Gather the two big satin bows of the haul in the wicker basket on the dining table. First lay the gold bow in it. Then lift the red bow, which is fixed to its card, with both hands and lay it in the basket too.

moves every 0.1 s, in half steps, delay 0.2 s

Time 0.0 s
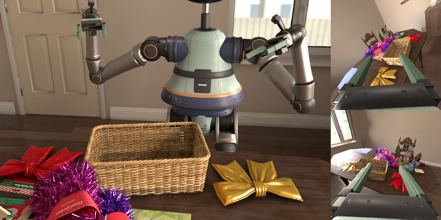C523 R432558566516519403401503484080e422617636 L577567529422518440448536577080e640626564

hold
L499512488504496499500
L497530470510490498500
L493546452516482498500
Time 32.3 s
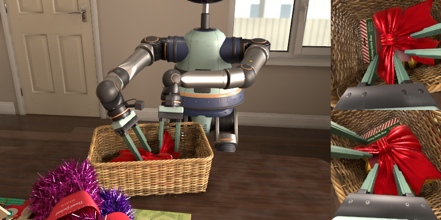C523 R484638483546588487454511412052e455598561 L502638489493589456400493502048e572592544

hold
R498490500 L500492502
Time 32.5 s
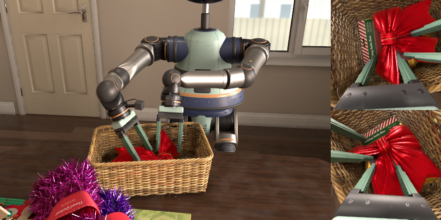C523 R484638483546588487454511412066e455598561 L502638489493589456400493502066e572592544

R490466502 L500470508
R486440503 L501448512
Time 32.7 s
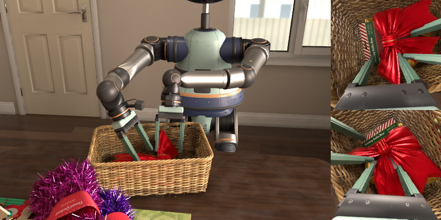C523 R484637483546588487454511412066e455598561 L502637489493589456400493502066e572591544

R486422503 L503432512
R482416504500502500503 L507424513
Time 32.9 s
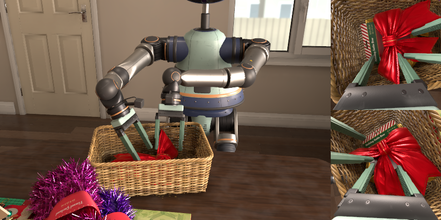C523 R483631484546588487454511412066e454595561 L502632491493589455400493502066e572589543

R467416510 L517416512
R447426519500500500507 L533422517502500500507e526472490
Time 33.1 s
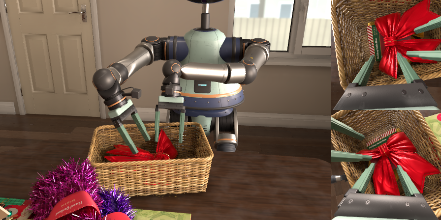C523 R481624484546588487454511412066e454589561 L503626492493589455400493502066e573584543

R428444525 L553438525
R412456529500500500505 L569450531500500500506
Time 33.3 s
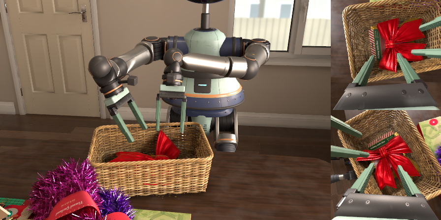C523 R477615485546588486453511412073e452584561 L505616493493589455400493502067e576581542

R410464529 L572458535e578478482
R414466528 L569464533500500498503e577462488
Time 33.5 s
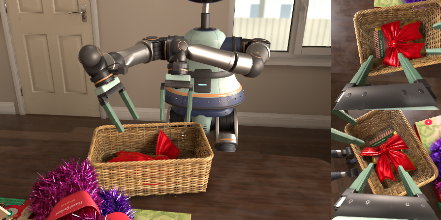C523 R466608489546588487454511412078e449581563 L513609498492589456400493502077e583580539

R431472522 L558474528501500498500e565458495
R454482515 L539484518e539470499
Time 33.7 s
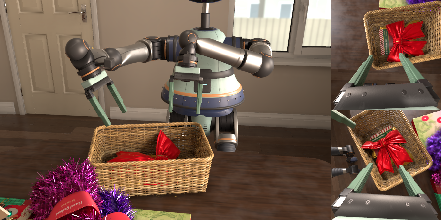C523 R458605491546588487454511412078e448576564 L519605501492589455400493502080e592576538

R479492507 L518494508e516486500
hold
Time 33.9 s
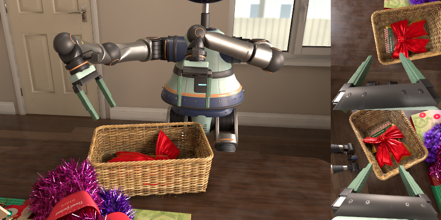C523 R451602494547587487454511412078e448572565 L526602504493589455400493502080e597573538

R500502498
hold
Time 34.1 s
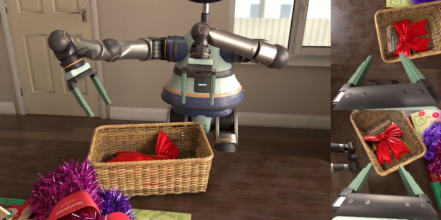C523 R450602494546588487454511412078e449571565 L526602504493589456400493503080e597572538

hold
hold
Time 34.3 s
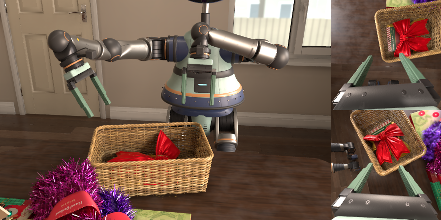C523 R450602494546588487454511412078e449571564 L526602504493589456400493502080e597572538

hold
hold
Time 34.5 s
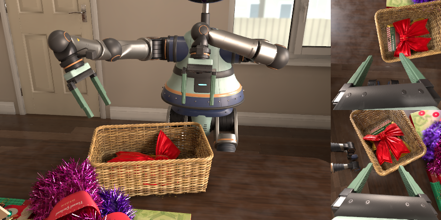C523 R450602494546588487454511412078e449571564 L526602504493589456400493502080e597572538

hold
hold
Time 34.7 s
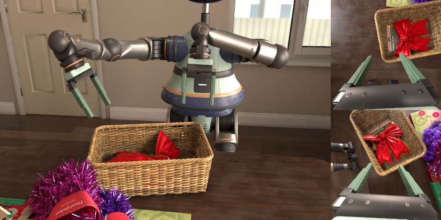C523 R450602494546588487454511412078e449571564 L526602504493589456400493502080e597572538

hold
hold
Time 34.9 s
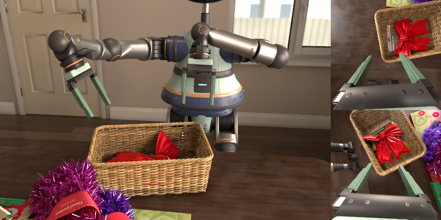C523 R450602494546588487454511412078e449571564 L526602504493589456400493502080e597572538

hold
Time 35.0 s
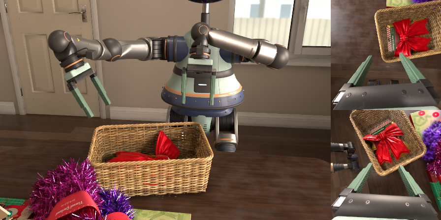C523 R450602494546588487454511412078e449571564 L526602504493589456400493502080e597572538

hold
hold
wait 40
done
